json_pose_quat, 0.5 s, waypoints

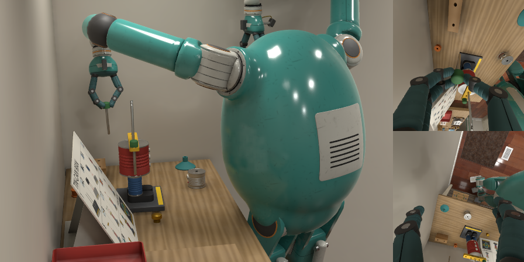R 308 -182 380, 0 -1 -100, -99 17 0, 126, tips 0 -75 146, 12 74 147, -12 74 147. L 486 284 274, -30 14 -94, -39 -92 -1, 13, tips 0 15 145, 12 -16 146, -12 -13 146. Base. Camera -1256 1324 745, 75 -60 -27, -63 -78 -2
{"right": {"position": [0.308, -0.182, 0.380], "rotation": [0.003, 0.643, -0.765, 0.003], "gripper": 0.126, "thumb": [0.000, -0.075, 0.146], "index": [0.012, 0.074, 0.147], "middle": [-0.012, 0.074, 0.147]}, "left": {"position": [0.486, 0.284, 0.274], "rotation": [0.038, -0.966, 0.198, 0.164], "gripper": 0.013, "thumb": [0.000, 0.015, 0.145], "index": [0.012, -0.016, 0.146], "middle": [-0.012, -0.013, 0.146]}, "base": [0.000, 0.000, 0.000]}

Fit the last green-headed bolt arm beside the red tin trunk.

{"left": {"position": [0.375, 0.281, 0.315], "rotation": [0.021, -0.978, 0.125, 0.168], "gripper": 0.000, "thumb": [0.000, -0.007, 0.133], "index": [0.012, 0.002, 0.139], "middle": [-0.012, 0.004, 0.138]}}
